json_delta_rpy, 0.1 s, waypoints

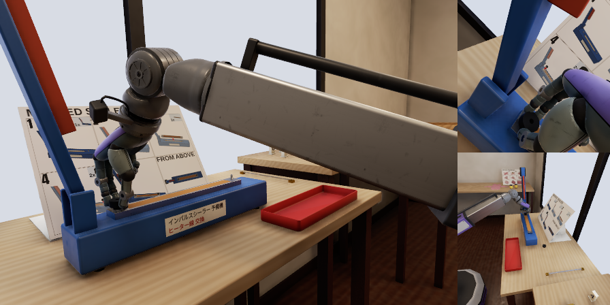R 771 356 96, 0 -1 -100, 98 20 -1, 20, tips 16 29 122, 23 64 122, 6 64 122, -8 29 69, -17 30 60. Base. Camera 275 528 236, 75 -65 -13, -66 -75 -4

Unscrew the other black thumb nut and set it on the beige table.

{"arm": {"position": {"x": 0.6, "y": -0.2, "z": 0.5}, "rotation": {"roll": 0.7, "pitch": 0.1, "yaw": 39.0}, "grip": 0.05, "thumb": {"thumb_x": 0.1, "thumb_y": 2.8, "thumb_z": -0.7}, "index": {"index_x": 0.0, "index_y": -1.3, "index_z": 0.5}, "middle": {"middle_x": -0.5, "middle_y": -1.3, "middle_z": -0.5}, "ring": {"ring_x": 0.1, "ring_y": 0.7, "ring_z": 0.3}, "little": {"little_x": 0.3, "little_y": 0.0, "little_z": -0.3}}}
